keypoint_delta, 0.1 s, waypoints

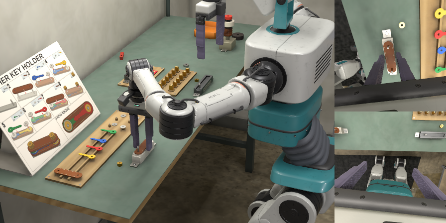R 127 698 1736, 0 100 0, 50 0 86, 128. L -101 923 1499, 0 100 0, -92 0 40, 34. Base. Camera 963, -1 47 88, 100 3 0

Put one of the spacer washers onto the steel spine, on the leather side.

R502499500499500500499500500 L501497501504500497496500501 B499500500
